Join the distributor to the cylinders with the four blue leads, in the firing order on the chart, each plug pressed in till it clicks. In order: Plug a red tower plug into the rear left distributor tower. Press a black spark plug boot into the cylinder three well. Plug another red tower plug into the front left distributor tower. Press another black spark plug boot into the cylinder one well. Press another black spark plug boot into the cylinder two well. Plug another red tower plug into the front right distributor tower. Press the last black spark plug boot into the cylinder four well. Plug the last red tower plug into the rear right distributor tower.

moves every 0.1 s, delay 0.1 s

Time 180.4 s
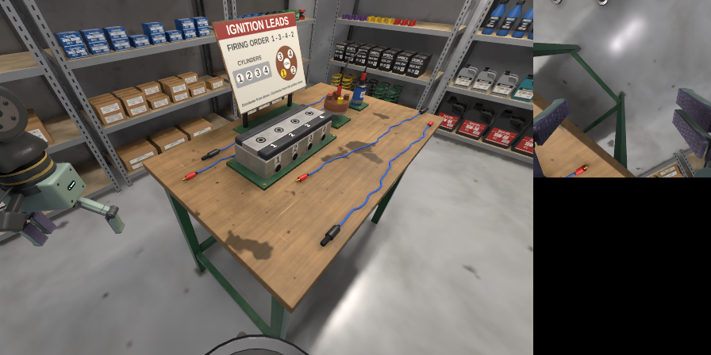C541 R414594318500600500401500489120e410572237 E494542

B494458527
B493458528
B493457529
B493457528
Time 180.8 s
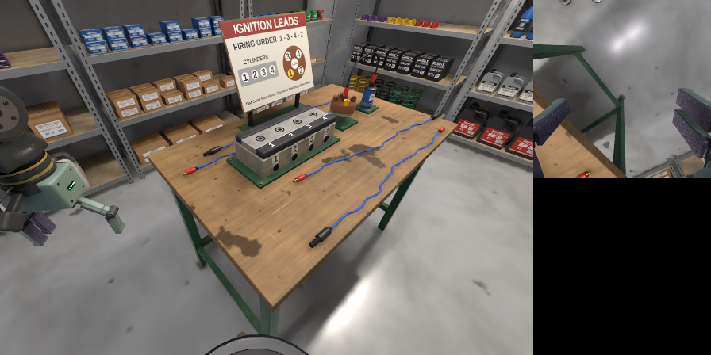C541 R414594318500600500401500489120e410572237 E494542

B493456528
B493455529
B493455530
B493455530
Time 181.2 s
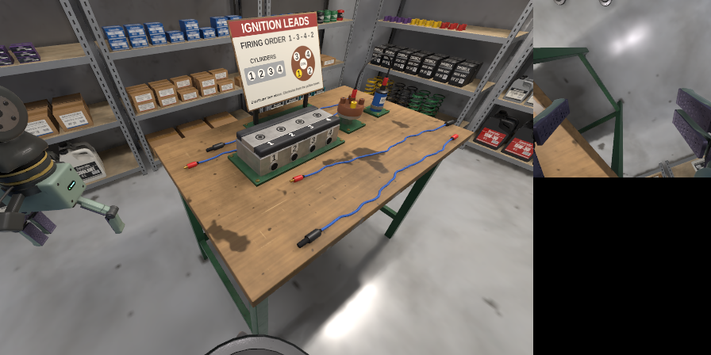C541 R414594318500600500401500489120e410572237 E494542

B493455529
B493454529
B493454530
B493455530
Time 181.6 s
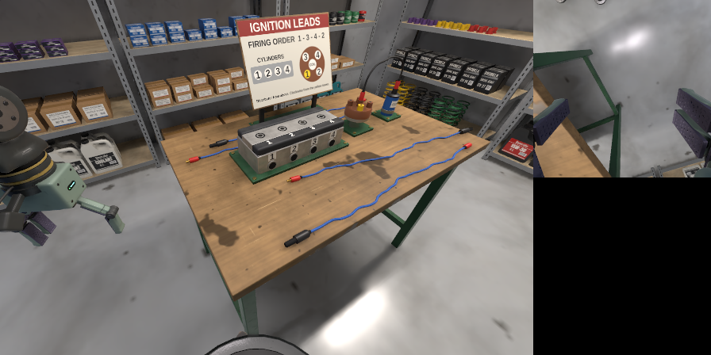C541 R414594318500600500401500489120e410572237 E494542

B493454530
B493454530
B493456529
B493455529
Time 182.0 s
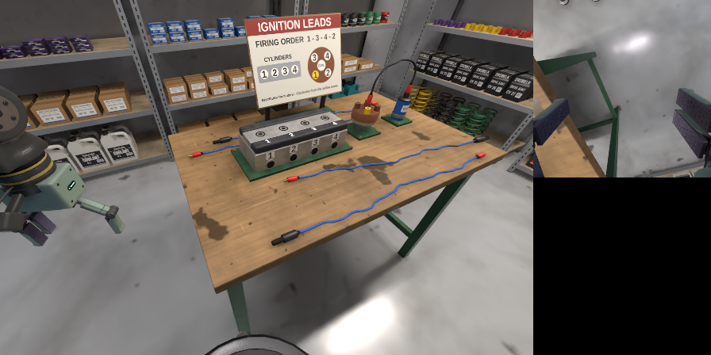C541 R414593318500600500401500489120e410572237 E494542

B493456529
B493457528
B493458527
B494459526
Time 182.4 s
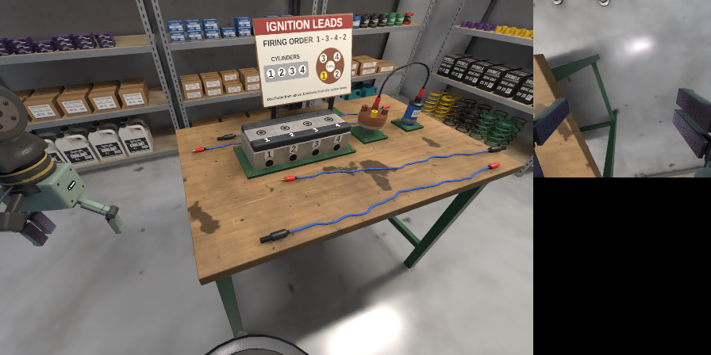C541 R414593318500600500401500489120e410572237 E494542

B494460526
B494462526
B494463525
B494465523
